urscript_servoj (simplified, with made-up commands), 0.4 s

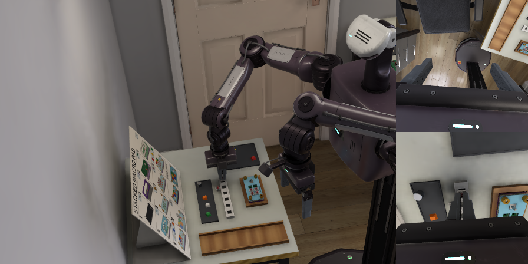R joints 82 65 -109 100 -65 -8 46, 428 -342 42, 0 0 -100, -98 21 0, 3. L joints 161 35 -130 112 -80 52 151, 404 192 442, 0 0 -100, 0 -100 0, 110. Torso joints 774. Base. Camera 877 1077 1532, -20 -74 -65, -94 33 -9
right: servoj([1.4348, 1.1377, -1.8970, 1.7451, -1.1314, -0.1362, 0.8016])
right: rq_move(249)
left: servoj([2.8096, 0.6116, -2.2722, 1.9549, -1.4030, 0.9159, 2.6300])
left: rq_move(0)
set_torso([0.774])
set_base([0.000, 0.000, 0.0000])

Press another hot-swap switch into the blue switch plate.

right: servoj([1.4755, 1.1903, -1.8453, 1.9818, -1.2472, -0.1785, 0.9818])
right: rq_move(254)
